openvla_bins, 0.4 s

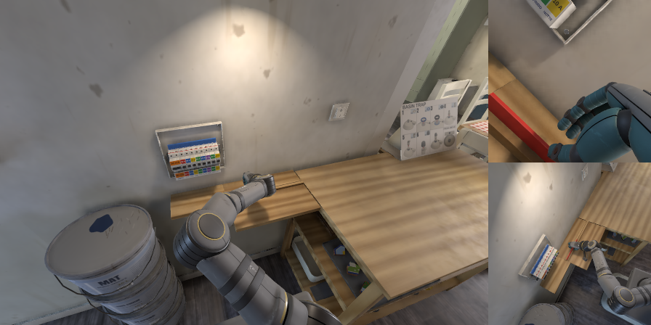R 13 103 854, -8 59 81, -27 -79 55, 17, tips 13 25 104, 18 54 105, 4 54 105. Base. Head -17 38. Camera 1527, 0 -78 -62

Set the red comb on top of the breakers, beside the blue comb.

126 138 143 128 128 128 52 128 128 128 128 128 128 128 128 128 128 128 128 128 128
